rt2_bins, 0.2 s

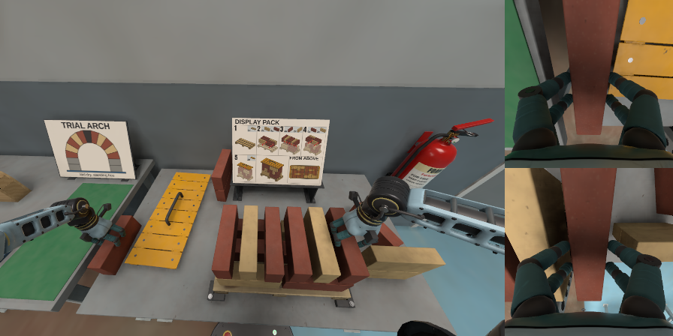R 330 -315 256, 0 0 -100, -11 -99 0, 50, tips 18 -33 130, 19 33 131, -19 33 131, -19 -33 131. L 449 541 96, 0 0 -100, -11 -99 0, 47, tips 19 32 131, 19 -31 131, -19 -31 131, -19 33 131. Base. Camera 135 -7 780, 70 -5 -71, -7 -100 0

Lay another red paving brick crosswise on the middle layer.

0 131 122 145 128 128 128 122 128 127 129 128 130 128 128 131 128 128 126 128 128 128 128 128 128 128 183 128 123 127 128 133 126 128 133 126 128 120 126 128 128 128
